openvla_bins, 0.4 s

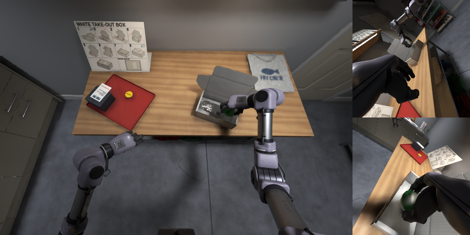R 291 -30 749, 0 36 93, -95 -30 11, 49, tips 14 15 124, 23 78 125, 5 79 125, -12 42 56, -28 40 51. L -198 114 670, 14 -8 99, -91 39 16, 31, tips 15 -24 124, 22 -69 125, 5 -70 125, -11 -40 66, -27 -38 59. Base. Head 0 69. Camera 808, 0 -36 -93

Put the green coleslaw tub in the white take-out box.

130 147 171 128 129 130 91 128 128 128 128 128 128 128 128 128 128 128 128 128 128 128 128 128 128 128 128 128 82 128 128 128 128 128 128 128 128 128 128 128 128 128 128 128 128 128 128 128 128
